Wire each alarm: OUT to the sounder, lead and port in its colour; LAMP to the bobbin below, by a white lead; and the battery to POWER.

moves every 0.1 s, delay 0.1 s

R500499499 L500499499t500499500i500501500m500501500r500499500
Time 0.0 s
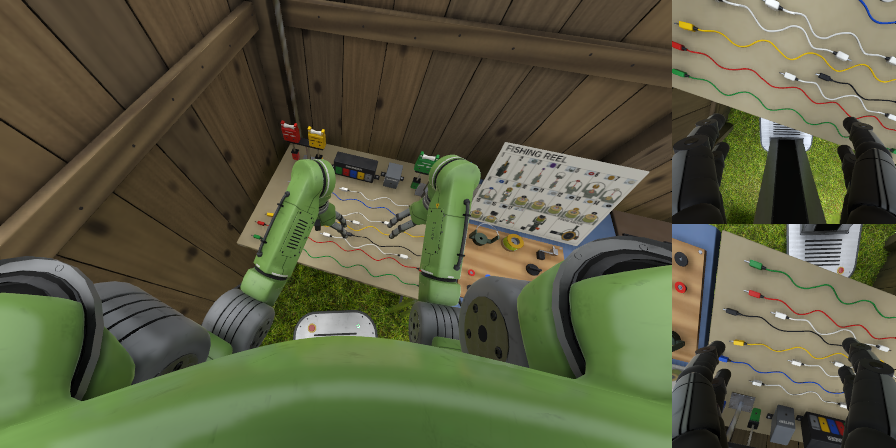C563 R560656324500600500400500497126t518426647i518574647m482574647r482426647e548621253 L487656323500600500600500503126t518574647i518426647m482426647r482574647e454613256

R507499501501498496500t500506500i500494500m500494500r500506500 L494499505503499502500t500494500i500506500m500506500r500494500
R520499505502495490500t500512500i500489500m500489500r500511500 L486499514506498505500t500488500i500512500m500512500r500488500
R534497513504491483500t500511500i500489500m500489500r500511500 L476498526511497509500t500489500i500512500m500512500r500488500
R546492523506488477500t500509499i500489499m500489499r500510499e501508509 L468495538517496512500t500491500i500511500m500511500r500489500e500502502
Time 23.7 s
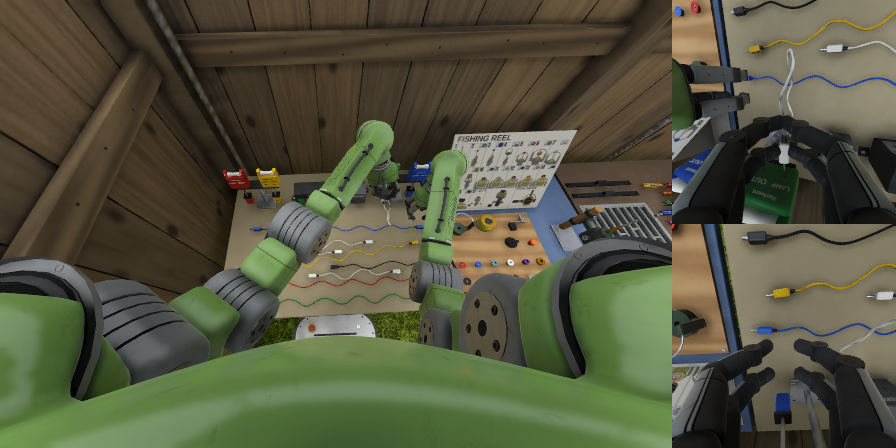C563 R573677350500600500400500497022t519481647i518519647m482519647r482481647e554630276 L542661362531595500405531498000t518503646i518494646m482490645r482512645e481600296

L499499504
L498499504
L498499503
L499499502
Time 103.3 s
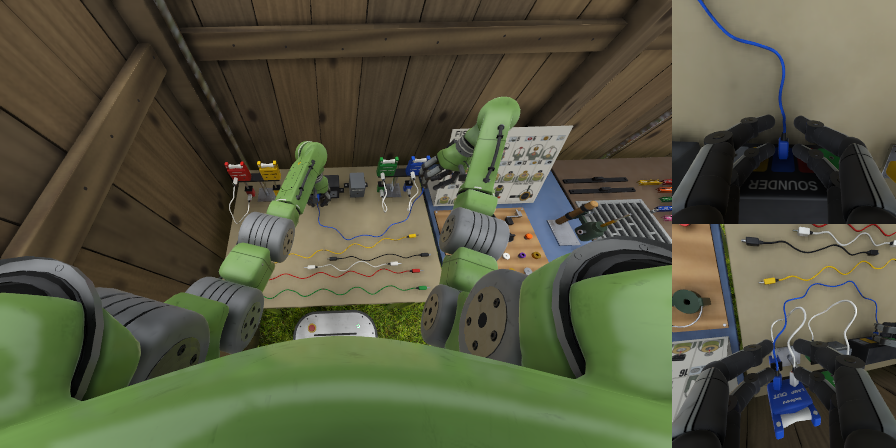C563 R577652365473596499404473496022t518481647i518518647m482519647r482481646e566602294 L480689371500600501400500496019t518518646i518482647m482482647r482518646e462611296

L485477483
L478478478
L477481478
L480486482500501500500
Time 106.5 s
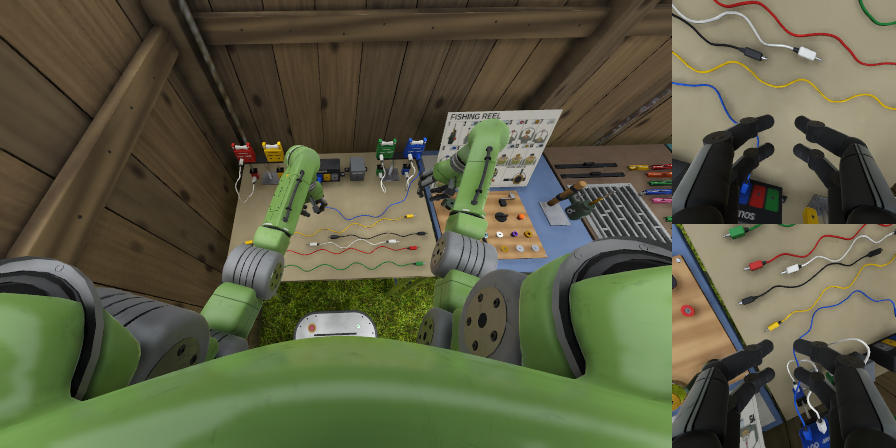C563 R576660358481598508409480536022t518481647i518518647m482519647r482481646e560611282 L479678355500600501410501457022t518519646i518481647m482481647r482519646e458613279

R497516486497526497500 L518501487500474500500
R497515486497526497500 L518499487500474499500
R498515485497526496500 L518499486500474499500
R498515486497525496500 L517499487500474499500
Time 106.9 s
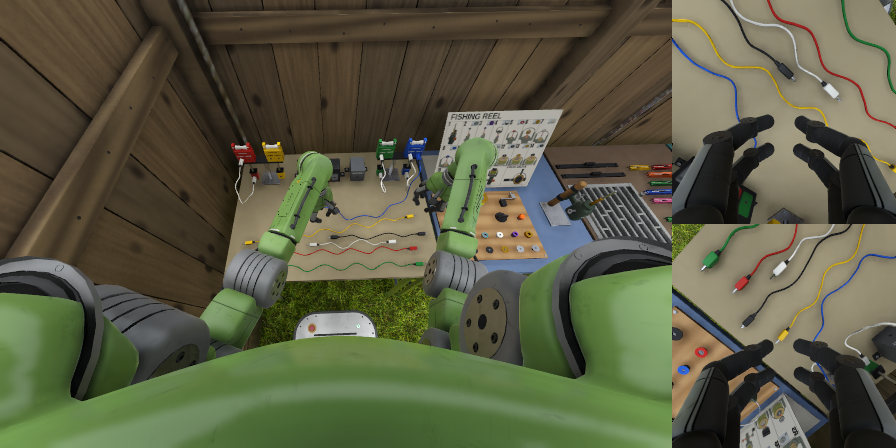C563 R576667352490599509429486569022t518481647i518518647m482519647r482481646e556614273 L487679349500600501433501426022t518519646i518481647m482481647r482519646e460611275

R498515487497525497500 L516499488500475499500
R499516488497525498500 L516500488500475499500
R499516488496525498500 L516501488500474499500
R499518487496526498500 L517503488499474499500
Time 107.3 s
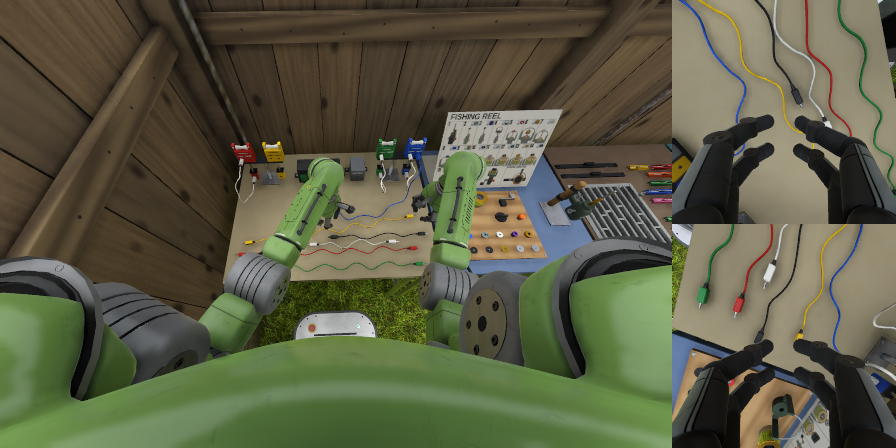C563 R576674347496600506459493591022t518481647i518518647m482519647r482481646e554616269 L494679344500600502466502406022t518519646i518481647m482481647r482519646e462610273

R500519487496525499500 L517507487499475500500
R501522487496522500500 L515513488500479500500
R501523489497518500500 L512518489500483499500
R501522491498512499500 L509518492500488499500
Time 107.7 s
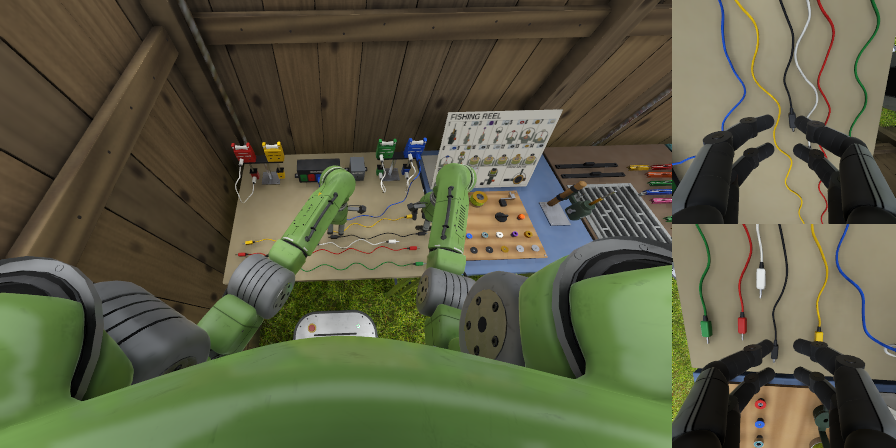C563 R576684342499600501491499600022t518481647i518518647m482519647r482481646e553617267 L501684339500600501497501400022t518519646i518481647m482481647r482519646e464610272

R500517493499507499500 L506515495501493500500
R499510496 L503510496500497500500
R499503498500501500500
hold
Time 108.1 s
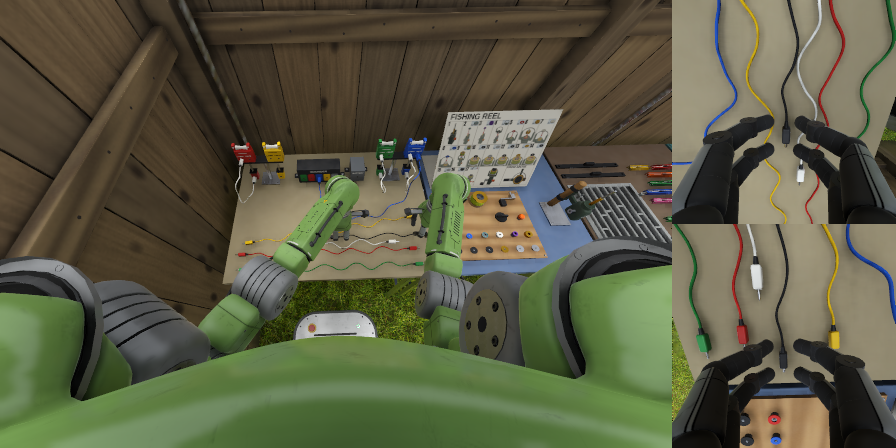C563 R576689340499600500498500600022t518481647i518518647m482519647r482481646e553619267 L503689338500600501504501400022t518519646i518481647m482481647r482519646e464612272

hold
hold
R500504499 L499504499
R501509498500499500500 L499510498
R501513498 L499514498
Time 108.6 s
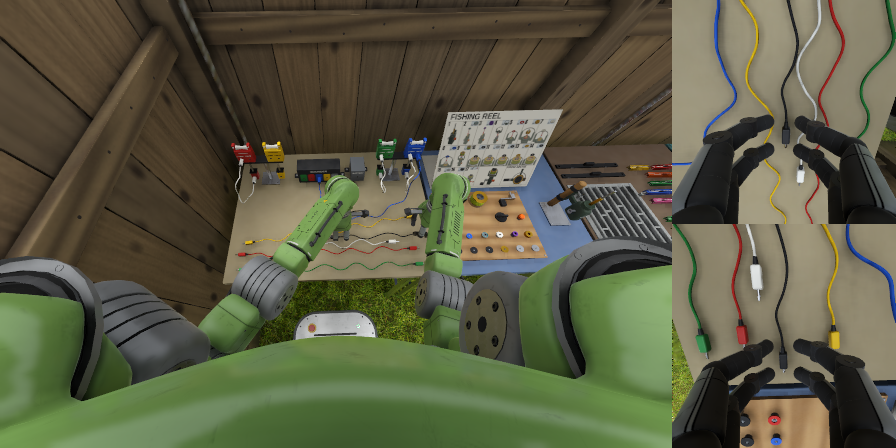C563 R576690340499600500498500600022t518481647i518518647m482519647r482481646e553619267 L503690338500600501503501400022t518519646i518481647m482481647r482519646e464612272

R500515499501499500500 L499515498
R499515498 L499515498
R499512499 L499513498
R499509499 L500509499
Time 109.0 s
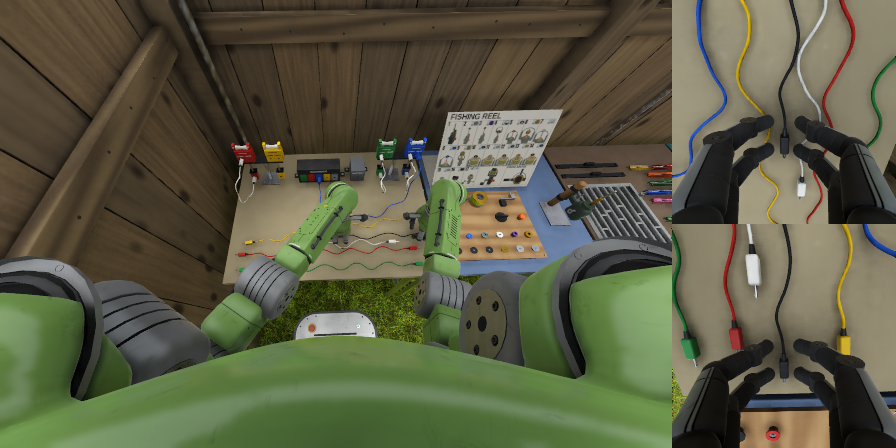C563 R577697340499600500496499600022t518481647i518518647m482519647r482481646e553622267 L503697337500600500503500400022t518519646i518481647m482481647r482519646e465615272

R499506499 L500506499
hold
hold
Rt500503500i500497500m500497500r500503500 Lt500498500i500503500m500503500r500498500
